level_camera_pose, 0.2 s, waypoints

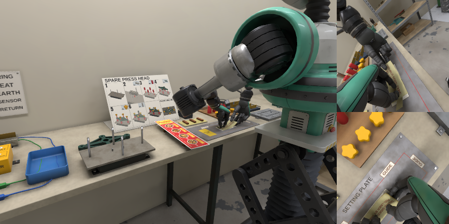R 385 393 1078, -63 65 -43, 53 76 37, 14, tips 15 32 124, 24 61 125, 7 61 125, -10 39 64, -22 39 59. L 314 403 1032, 3 100 3, -83 4 -56, 0, tips 15 -36 124, 16 -58 126, 6 -44 74, -10 -40 66, -22 -39 59. Base. Camera 424, 1 31 95, 100 -3 0
R596598520437565457553576537014t500500500i500500500m500500500r500500500l500500500 L579601508503600503417504444000t500500500i500500500m500500500r500500500l500500500 B500500500

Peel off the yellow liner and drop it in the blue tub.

R599599522437565457553576537019t499500500m501512503r500501501l501500501 Lt499501500m500501500
